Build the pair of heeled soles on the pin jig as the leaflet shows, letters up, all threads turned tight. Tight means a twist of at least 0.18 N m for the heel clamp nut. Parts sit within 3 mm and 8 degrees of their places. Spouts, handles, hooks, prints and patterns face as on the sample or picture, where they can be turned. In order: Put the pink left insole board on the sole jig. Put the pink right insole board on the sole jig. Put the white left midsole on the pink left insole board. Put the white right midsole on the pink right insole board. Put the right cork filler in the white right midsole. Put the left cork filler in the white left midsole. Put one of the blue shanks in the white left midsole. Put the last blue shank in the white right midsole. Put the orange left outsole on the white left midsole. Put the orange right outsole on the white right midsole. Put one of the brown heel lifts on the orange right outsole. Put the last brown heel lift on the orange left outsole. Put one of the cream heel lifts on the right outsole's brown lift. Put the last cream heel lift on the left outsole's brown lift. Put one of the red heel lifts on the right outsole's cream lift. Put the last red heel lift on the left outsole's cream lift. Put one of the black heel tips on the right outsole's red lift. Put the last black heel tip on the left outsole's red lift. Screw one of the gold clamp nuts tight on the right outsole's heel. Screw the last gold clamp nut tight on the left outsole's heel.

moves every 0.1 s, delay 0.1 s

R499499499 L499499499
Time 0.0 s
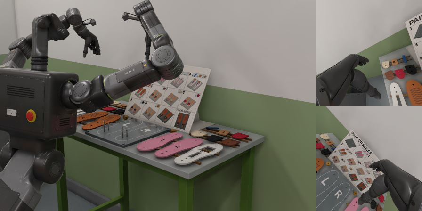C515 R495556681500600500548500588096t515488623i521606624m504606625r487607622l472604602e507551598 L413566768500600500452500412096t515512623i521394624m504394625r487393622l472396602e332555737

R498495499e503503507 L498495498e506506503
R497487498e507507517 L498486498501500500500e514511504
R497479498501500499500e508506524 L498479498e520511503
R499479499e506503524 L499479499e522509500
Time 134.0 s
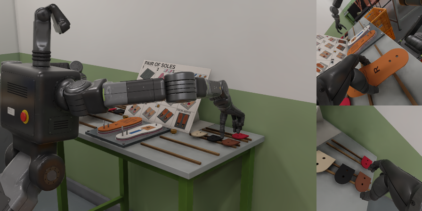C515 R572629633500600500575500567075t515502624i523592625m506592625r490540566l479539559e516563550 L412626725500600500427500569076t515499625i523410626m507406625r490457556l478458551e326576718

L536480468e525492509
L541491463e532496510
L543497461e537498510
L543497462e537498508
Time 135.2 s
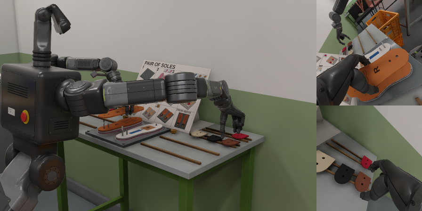C515 R572629633500600500575500567075t515502624i523592625m506592625r490540566l479539559e516563550 L460620684499600500428500569076t515499625i523410626m507406625r489457556l478458551e370571723

L539499465e547498485
L535501469e542499484
L524504478e528501488
L513505487
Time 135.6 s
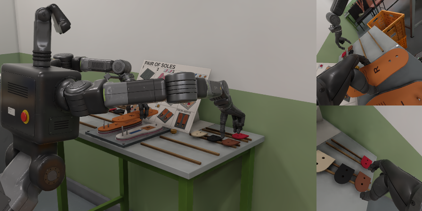C515 R573629633500600500575500567075t515502624i523592625m506592625r490540566l479539559e516563550 L476620670499600500428499569076t515499625i523410626m507406625r489457556l478458551e389570717

L504504495
hold
hold
hold
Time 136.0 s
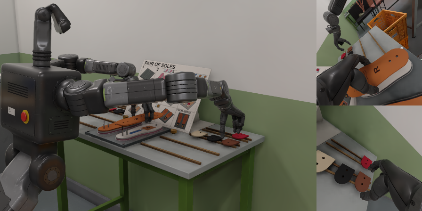C515 R572629633500600500575500567075t515502624i523592625m506592625r490540566l479539559e516563550 L480622666500600500428500569076t515499625i523410626m507406625r489457556l478458551e393571715

hold
hold
L498498501
hold
hold
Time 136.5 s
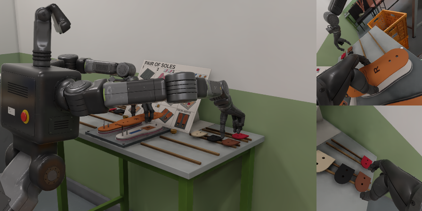C515 R572629633500600500575500567075t515502624i523592625m506592625r490540566l479539559e516563550 L480622667500600500428500569076t515499625i523410626m507406625r489457556l478458551e393571715

L498498500
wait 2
L497500500500500499500
L496501500500500498500
L496502500500501498500
L496501500501501498500
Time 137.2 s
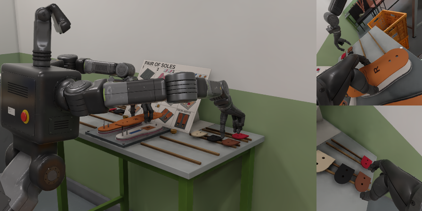C515 R572629633500600500575500567075t515502624i523592625m506592625r490540566l479539559e516563550 L479622667501600500428501569076t515499625i523410626m507406625r489457556l478458551e392571716

L497501499
L498501499
L499503500
L499504500
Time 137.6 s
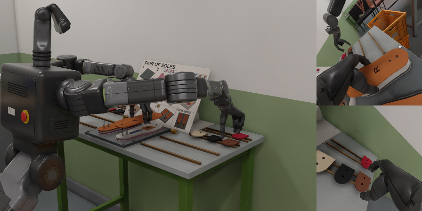C515 R572629633500600500575500567075t515502624i523592625m506592625r490540566l479539559e516563550 L479623667502600501428501570076t515499625i523410626m507406625r489457556l478458551e391572716

L499505500
L499504500i501507500m499513499
hold
L498500500
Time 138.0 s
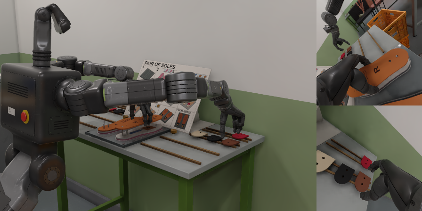C515 R572629633500600500575500567075t515502624i523592625m506592625r490540566l479539559e516563550 L479626667502600501428501570076t515499625i523410626m506406625r489457556l478458551e391573716

hold
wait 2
L499500500
L500502500501500499500
L500505500
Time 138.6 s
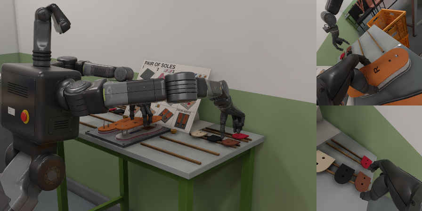C515 R572629633500600500575500567075t515502624i523592625m506592625r490540566l479539559e516563550 L479626667502600501428501570076t515499625i524410626m506406625r489457556l478458551e391574716

L499507499
L498511500
L498513500
L498513500
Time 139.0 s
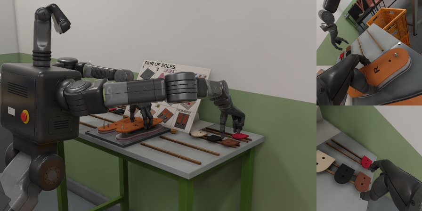C515 R572629633500600500575500567075t515502624i523592625m506592625r490540566l479539559e516563550 L479631667503600502428501570076t515499625i524410626m506406625r489457556l478458551e391576716

L499510500
L499505500e502500499
hold
hold
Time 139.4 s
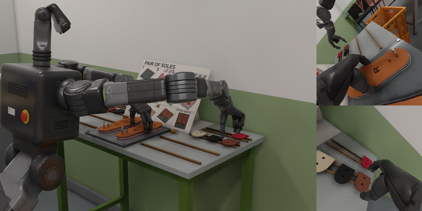C515 R572629633500600500575500567075t515502624i523592625m506592625r490540566l479539559e516563550 L479634667503600501428501570076t515499625i524410626m506406625r489457556l478458551e391578716

hold
hold
R499506499t500502500i500498500m500498500 Lt500490501i499503501m500506500
R499514498 Lt499500500i500500501m500501500
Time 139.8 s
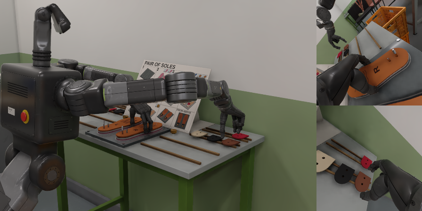C515 R572629633500600500575500567075t515502624i523592625m506592625r490540566l479539559e516563550 L479634667503600501428501570076t515499625i524410626m506406625r489457556l478458551e391577716

R499519498 Lt500501500i500499500m500499500
R499517499 Lt500502500i500499500m500498500
R499512500 Lt500502500i500498499m500498500
R499507500t500504500i500497500m500497500 L499498500t500502500i500497500m500497500
